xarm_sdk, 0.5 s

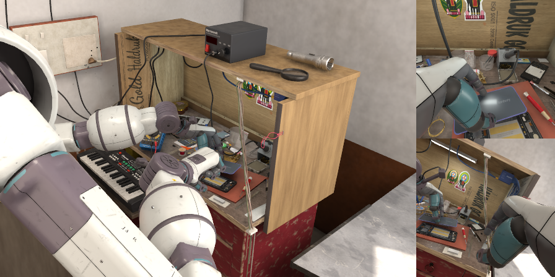R 582 -114 930, 48 18 -86, 87 2 50, 20, tips 21 30 154, 23 86 155, 9 55 92. L 795 96 817, 17 -47 -87, -95 -32 -1, 29, tips 21 -23 153, 22 -90 155, 9 -56 79. Base. Camera -74 -853 1592, 58 66 -47, 76 -65 3
right.set_servo_cartesian([582.3, -114.2, 929.6, 150.0, -8.5, 95.9])
right.set_gripper_position(146)
right.move_thumb(21.0, 29.6, 153.5)
right.move_index(22.5, 86.4, 154.8)
right.move_middle(8.9, 54.5, 92.3)
left.set_servo_cartesian([795.2, 95.5, 816.8, -179.6, -30.1, -71.3])
left.set_gripper_position(208)
left.move_thumb(21.4, -23.5, 153.3)
left.move_index(21.8, -90.0, 155.2)
left.move_middle(8.8, -56.0, 78.9)
base.move(0.0, 0.0, 0.0)

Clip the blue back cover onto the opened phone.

right.set_servo_cartesian([582.1, -114.2, 929.7, 149.9, -8.5, 95.9])
right.set_gripper_position(145)
right.move_thumb(21.1, 29.5, 153.5)
right.move_index(21.9, 86.4, 154.7)
right.move_middle(8.9, 54.6, 92.5)
left.set_servo_cartesian([750.9, 65.5, 813.1, -179.7, -30.1, -74.3])
left.set_gripper_position(101)
left.move_thumb(21.8, -34.0, 151.6)
left.move_index(23.0, -78.7, 153.2)
left.move_middle(8.8, -56.1, 79.0)
base.move(0.0, -0.1, 0.0)
